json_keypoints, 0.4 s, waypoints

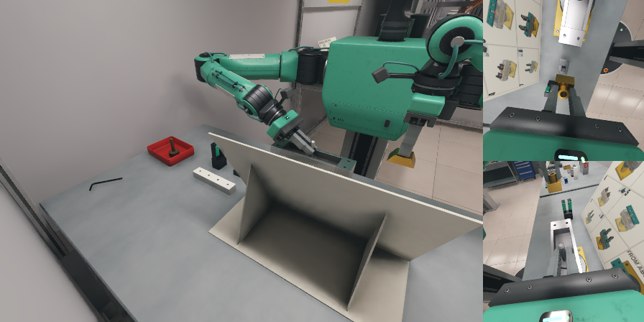R 434 -70 141, 0 86 -51, 100 0 0, 11. L 435 138 216, 0 0 -100, -100 0 0, 22. Base. Camera 992 121 474, -66 -51 -55, -60 80 -2
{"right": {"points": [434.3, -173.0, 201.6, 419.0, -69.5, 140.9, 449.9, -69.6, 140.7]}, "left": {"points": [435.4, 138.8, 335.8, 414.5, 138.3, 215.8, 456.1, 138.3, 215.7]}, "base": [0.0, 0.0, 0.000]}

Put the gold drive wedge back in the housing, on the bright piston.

{"right": {"points": [434.3, -173.1, 194.9, 424.5, -69.7, 134.1, 444.5, -69.8, 134.0]}, "left": {"points": [435.2, 138.7, 336.5, 424.9, 138.3, 216.5, 445.2, 138.3, 216.5]}, "base": [-0.1, 0.0, 0.000]}
